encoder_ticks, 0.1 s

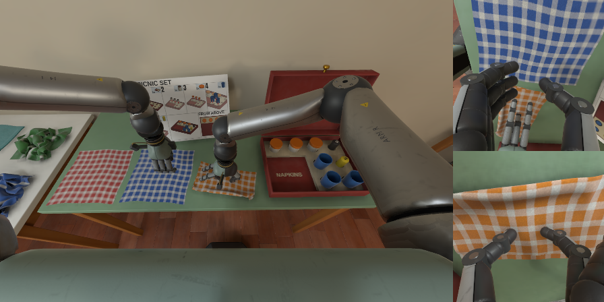R joints 89 8 -114 98 -66 -6 99, 440 4 19, 1 0 -100, 17 99 0, 34, tips 0 -26 145, 23 102 129, 0 25 146, -23 102 129. L joints 109 43 -125 116 -65 4 -20, 464 229 112, -1 0 -100, 100 0 -1, 30, tips 0 25 145, 23 -22 146, 0 -23 147, -23 -23 147. Torso joints 772. Base. Head 0 54. Camera 128 1 669, 58 0 -81, 0 -100 0
3056,2136,753,3167,1293,1985,3180,34,0,-26,145,23,102,129,0,25,146,-23,102,129,3293,2533,631,3370,1308,2092,1824,30,0,25,145,23,-22,146,0,-23,147,-23,-23,147,772,0,0,2048,2047,2666

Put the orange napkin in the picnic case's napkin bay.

3053,2135,751,3163,1296,1983,3177,34,0,-26,145,23,102,129,0,25,146,-23,103,129,3293,2533,631,3369,1308,2093,1824,31,0,25,145,23,-22,146,0,-24,147,-23,-23,147,772,0,0,2048,2048,2666
